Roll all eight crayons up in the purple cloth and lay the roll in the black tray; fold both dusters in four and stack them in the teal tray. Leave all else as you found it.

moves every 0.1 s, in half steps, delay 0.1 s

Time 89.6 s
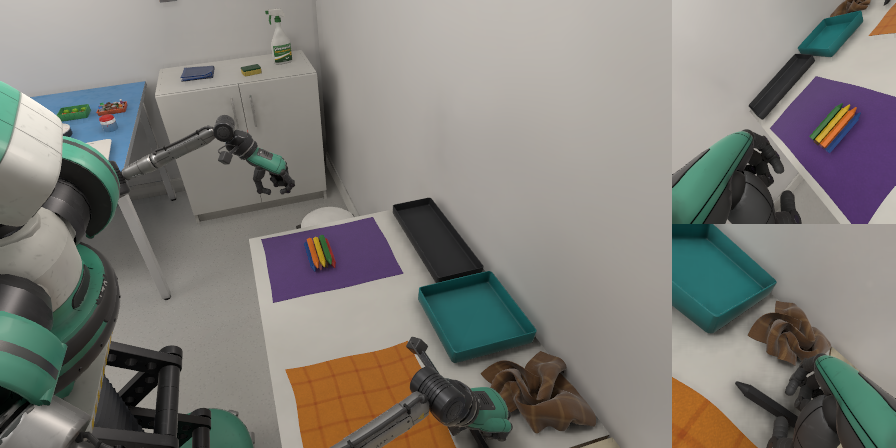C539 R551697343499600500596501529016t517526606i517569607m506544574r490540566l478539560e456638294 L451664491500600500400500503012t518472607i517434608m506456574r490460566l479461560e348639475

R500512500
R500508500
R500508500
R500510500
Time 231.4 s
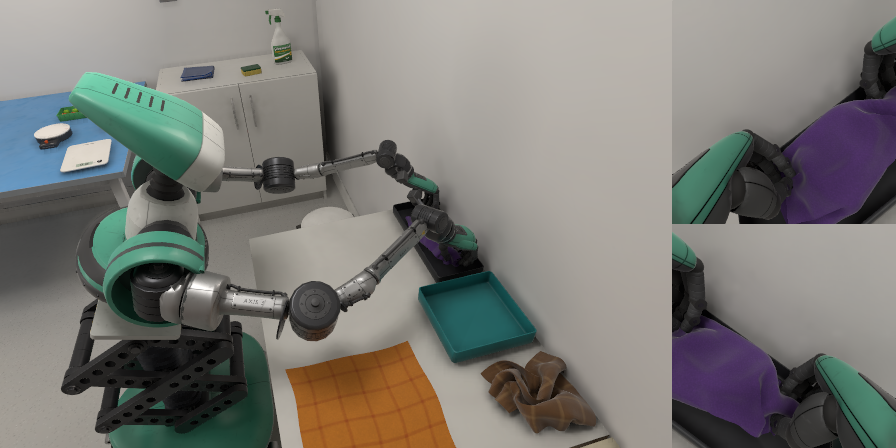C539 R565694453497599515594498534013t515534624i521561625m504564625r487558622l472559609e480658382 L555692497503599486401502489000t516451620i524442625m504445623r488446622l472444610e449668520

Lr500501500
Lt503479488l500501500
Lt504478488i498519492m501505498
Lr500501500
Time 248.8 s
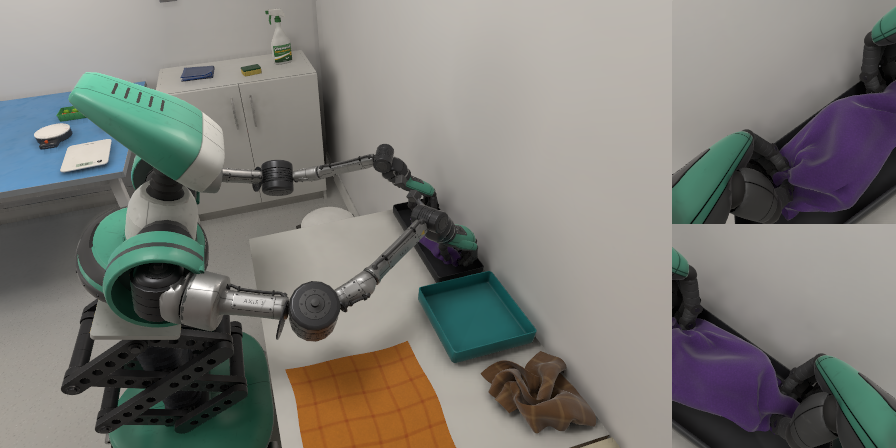C539 R565694453497599515594498534013t515534624i521561625m504564625r487558622l472559609e480658382 L553694497504599487401502485001t517455620i521440624m504439623r488439621l472437609e448670521

Lt500492497i499508498m500503500r500502500l500502500
Lt502482492i499514495m500505499
L502504500t502481490i500515494m500506498r500502501l500502500
Lt502480490i500517494
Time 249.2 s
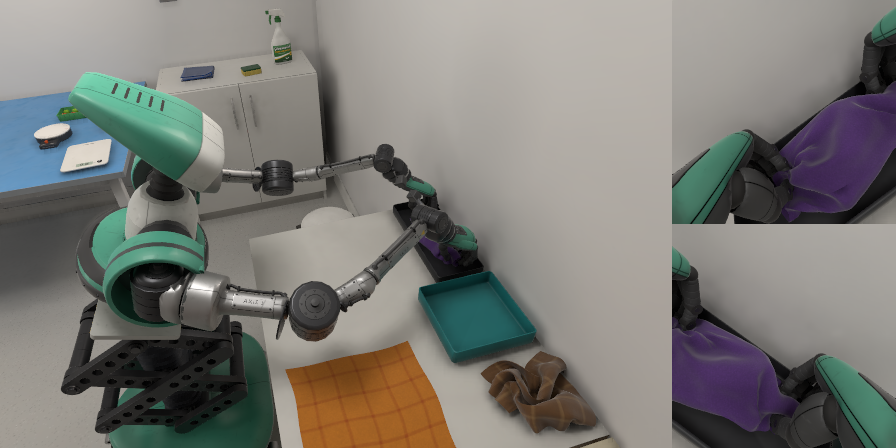C539 R565694453497599515594498534013t515534624i521561625m504564625r487558622l472559609e480658382 L553694497504599487401502485000t517454620i521440625m504441623r488442621l472440609e448670521

L502504500m500505499r500502500l500502500
L502504500t502481490i498518493
L502504500t502481490i497519493m500505499r500502500l500502500
Lr500502500l500502500
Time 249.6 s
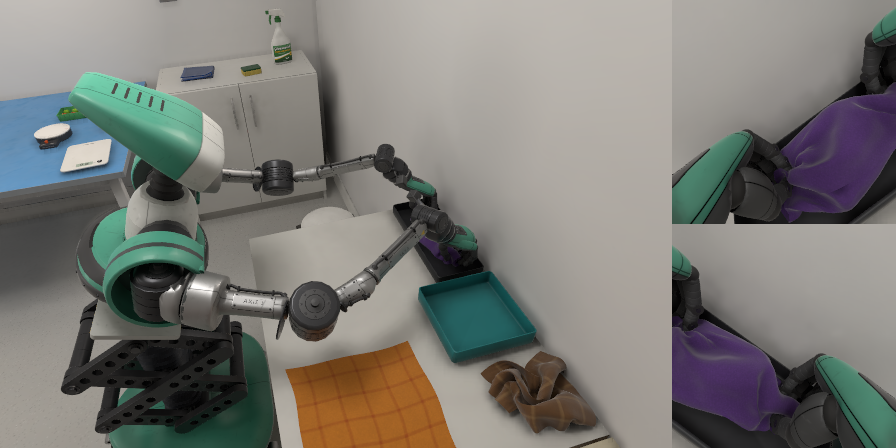C539 R565694453497599515594498534013t515534624i521561625m504564625r487558622l472559609e480658382 L554694497504599487401502486000t516452620i522439625m504444623r488444621l472442609e448670520

Lt503480489i499520492
Li499521492m501505498r500502500l500502500
hold
Lt503479489
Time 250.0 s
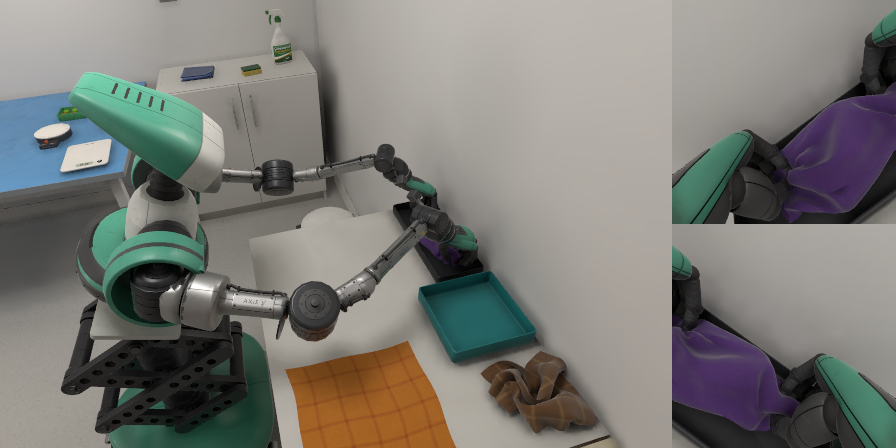C539 R565694453497599515594498534013t515534624i521561625m504564625r487558622l472559609e480658382 L554694497504599487401502486000t516452620i520439626m504445623r488446621l472444609e448670520

hold
Li501522491
hold
Lm501506498r500501500
hold
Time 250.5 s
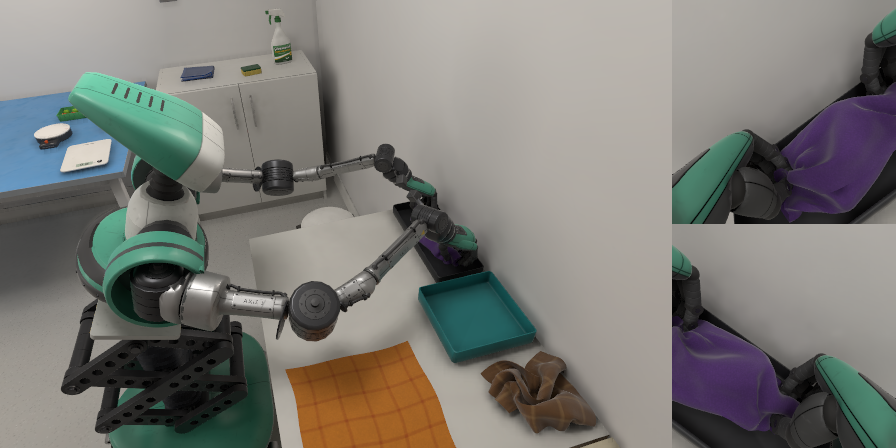C539 R565694453497599515594498534013t515534624i521561625m504564625r487558622l472559609e480658382 L554694497504599486401502486000t517451620i523439626m504445623r488446621l472445609e448670520

Ll500501500
Lt502479488
hold
hold
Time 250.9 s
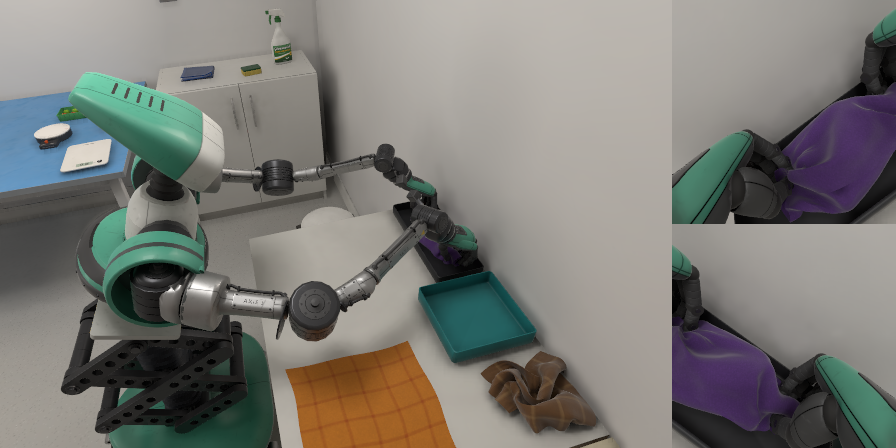C539 R565694453497599515594498534013t515534624i521561625m504564625r487558622l472559609e480658382 L554694497504599487401502485000t518451620i524439626m505446624r488447621l472445609e448670520

hold
hold
hold
hold
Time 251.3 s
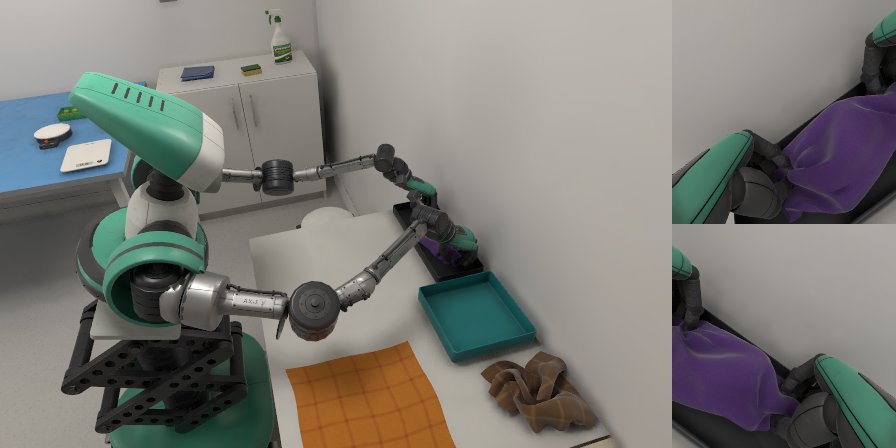C539 R565694453497599515594498534013t515534624i521561625m504564625r487558622l472559609e480658382 L554694497504599487401502485000t518451620i524439626m505446624r488447621l472446609e448670520

hold
hold
hold
hold
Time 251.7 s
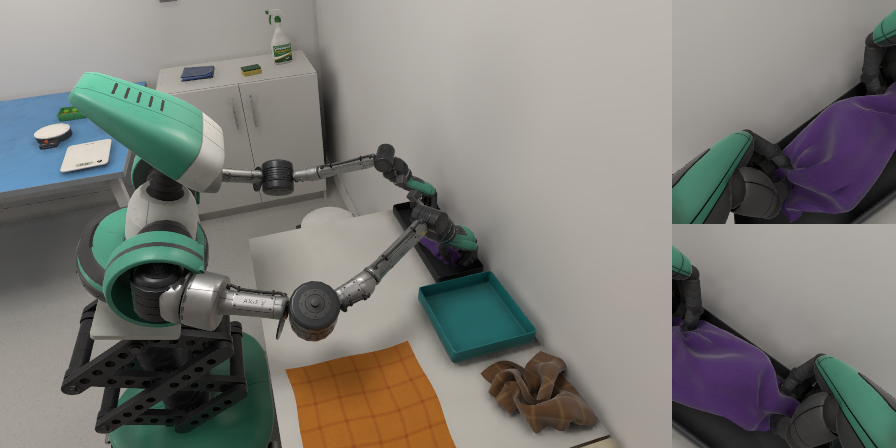C539 R565694453497599515594498534013t515534624i521561625m504564625r487558622l472559609e480658382 L554694497504599487401502485000t518451620i524439626m505446623r488447621l472446609e448670520

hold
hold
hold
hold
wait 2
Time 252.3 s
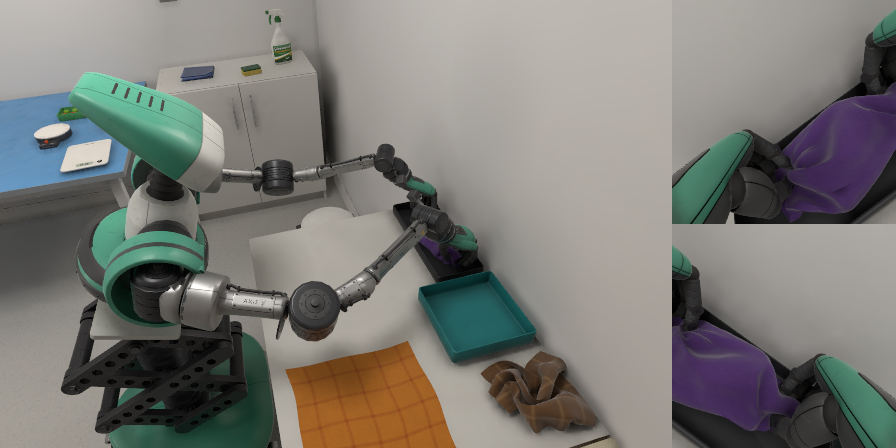C539 R565694453497599515594498534013t515534624i521561625m504564625r487558622l472559609e480658382 L554694497504599487401502485000t518451620i524439626m505446623r488447621l472446609e448670520

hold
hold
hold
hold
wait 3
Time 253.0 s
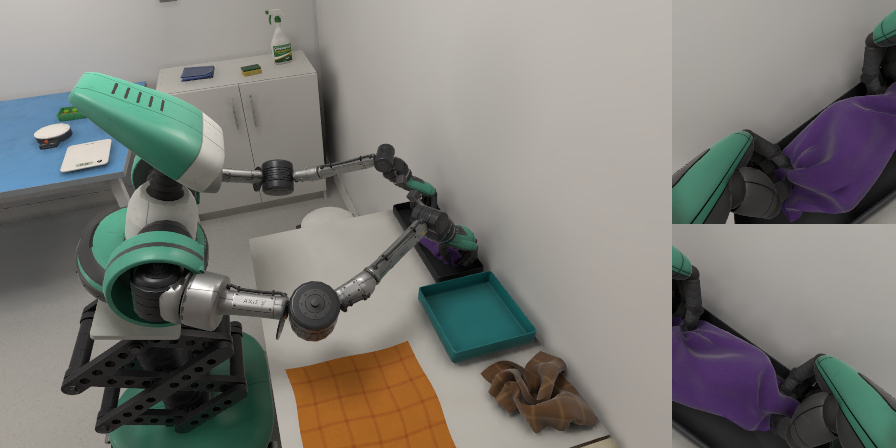C539 R565694453497599515594498534013t515534624i521561625m504564625r487558622l472559609e480658382 L554694497504599487401502485000t518451620i524439626m505446623r488447621l472446609e448670520

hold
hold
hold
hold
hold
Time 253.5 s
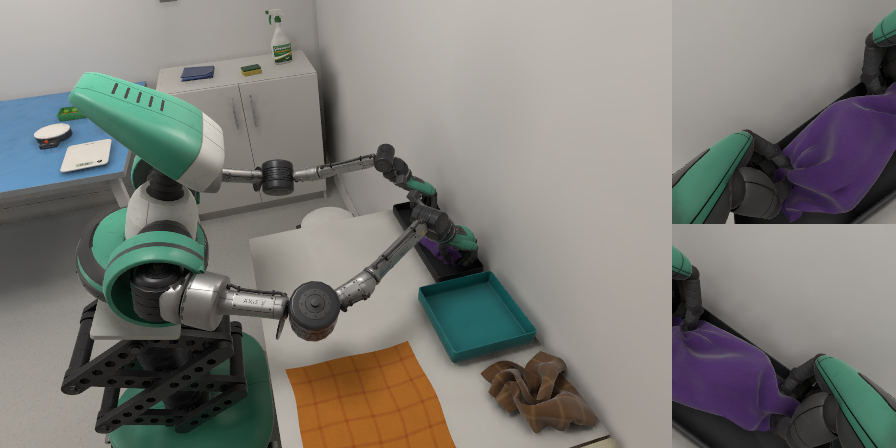C539 R565694453497599515594498534013t515534624i521561625m504564625r487558622l472559609e480658382 L554694497504599487401502485000t518451620i524439626m505446623r488447621l472446609e448670520

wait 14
R500502500 L502500500
R500498500 L502494500
R500494500 L500488500
R500490500 L500486500
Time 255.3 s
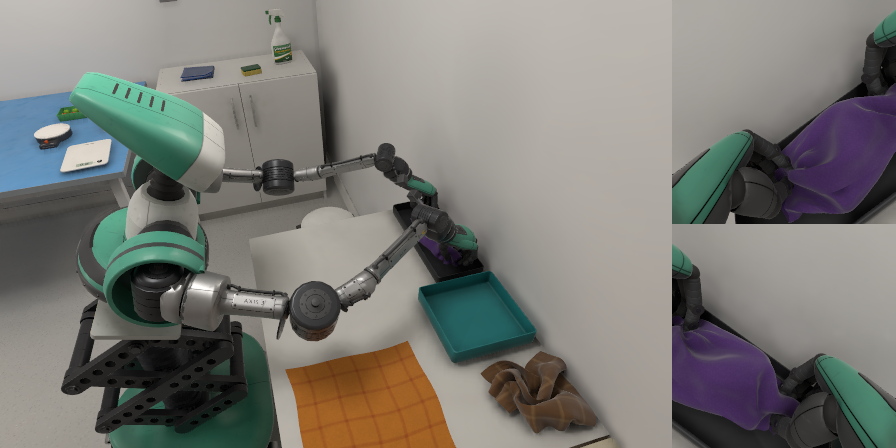C539 R565693453497599514594498534012t515535624i521561625m504563625r487558622l472559609e481658382 L554693497503599486401501485000t518451620i524439626m505446624r488447621l472446609e448670520

R500486500t500505499i500497500r500499500 L500486500
R500486502t500505499i500497500m500498500l500499500 L500486500
R500486502t500505498i500496499m500498500e502488499 L500486500
R498486500t501506498i499495499m500497500r500499500l500498500 L498486500
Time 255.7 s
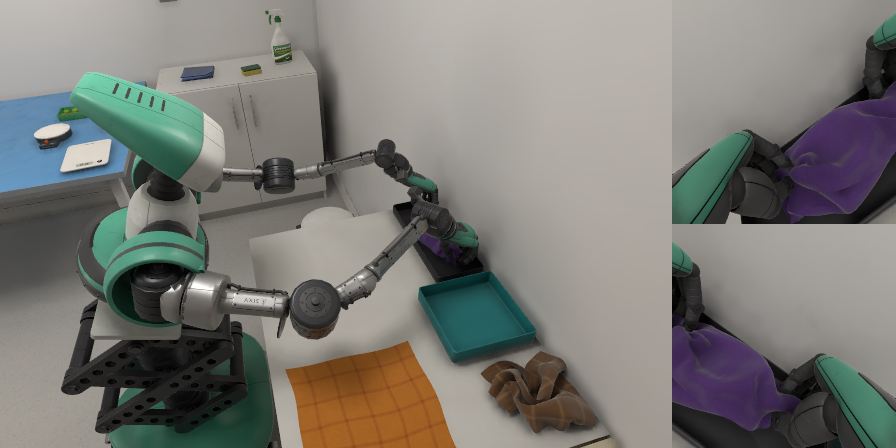C539 R565691454497599514594498534007t515539623i521559625m504561625r487557622l472559609e481657383 L554690497503599486401501485000t518451620i524439626m505446624r488447621l472446609e449668520

R499486498t501507498i499494498r500498500 L498484500
R498486500t501507498m500498499 L498484500e501488504
R498486500t501508497i500493497m500498499l500499500 L499484498
R498484501t501509497 L498484500
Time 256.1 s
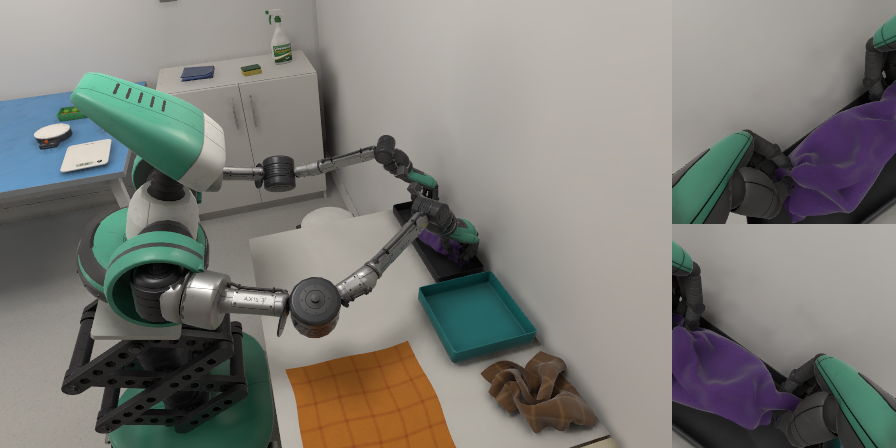C539 R565688453497599515594498534002t515541622i521558625m504558624r487555622l472557609e481655382 L554687497504599486401502485000t518451620i524439626m505446624r488447621l472446609e449667521

R498484501t501510497i500492498m500498500 L499484498
R498484500t502510496 L498482500
R498486500t502511495i499490497m500498499 L498482500
R498486500t502513495i499489496m500497499r500499500l500499500 L498484500
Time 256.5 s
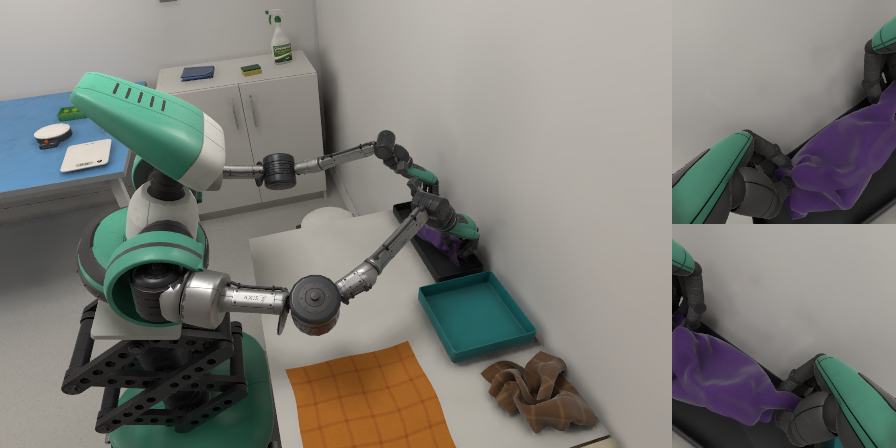C539 R565685454497599515594498534001t515542622i521559625m504558624r487555622l472557609e481654382 L553684497504599486401502485000t518451620i524439626m505446624r488447621l472446609e450665521

R498484501t502514495i499488496 L499484498
R498486501t502514494m500497499 L499484498
R498490500t503515493i499488495m500496498r500499500l500499500
Rt503517493i499487495m500495498 L500496500
